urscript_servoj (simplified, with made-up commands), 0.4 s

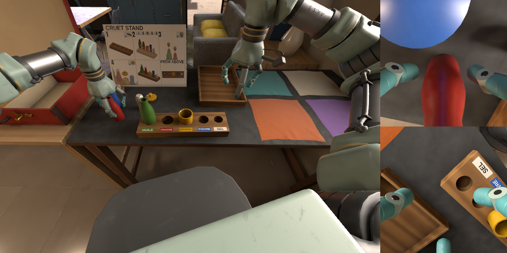R joints 105 54 -81 104 -128 137 91, 459 -301 189, 0 0 -100, 0 100 0, 74, tips 0 -45 146, 39 22 147, -39 23 146. L joints 99 23 -103 65 -110 102 -51, 618 170 61, 0 0 -100, 50 -87 0, 61, tips 0 37 147, 34 -19 147, -34 -19 147. Torso joints 245. Base. Head -16 50. Camera 100 -22 475, 61 -18 -77, -28 -96 0
right: servoj([1.8304, 0.9368, -1.4177, 1.8108, -2.2332, 2.3887, 1.5918])
right: rq_move(122)
right: set_thumb([0.000, -0.045, 0.146])
right: set_index([0.039, 0.022, 0.147])
right: set_middle([-0.039, 0.023, 0.146])
left: servoj([1.7289, 0.3978, -1.7960, 1.1418, -1.9274, 1.7884, -0.8882])
left: rq_move(145)
left: set_thumb([0.000, 0.037, 0.147])
left: set_index([0.034, -0.019, 0.147])
left: set_middle([-0.034, -0.019, 0.147])
set_torso([0.245])
set_base([0.000, 0.000, 0.0000])
set_head([-0.2820, 0.8759])

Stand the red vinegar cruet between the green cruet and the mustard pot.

right: rq_move(123)
right: set_thumb([0.000, -0.044, 0.146])
right: set_middle([-0.039, 0.023, 0.147])
left: rq_move(173)
left: set_thumb([0.000, 0.028, 0.147])
left: set_index([0.027, -0.015, 0.147])
left: set_middle([-0.027, -0.015, 0.147])
